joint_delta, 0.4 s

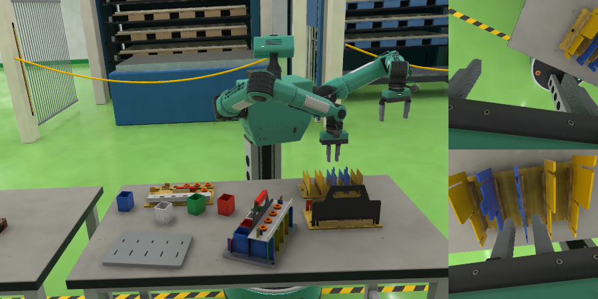R joints 115 -5 -109 104 -69 65 113, 393 142 163, 0 -1 -100, -21 -98 1, 24. L joints 14 110 2 125 115 -93 34, 377 439 311, 0 0 -100, 0 -100 0, 110. Torso joints 651. Base. Camera 1841 -678 815, -91 21 -34, 25 97 -5

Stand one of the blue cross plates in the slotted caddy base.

R501497495500499490536500 L501500500500500500500500 B500500500
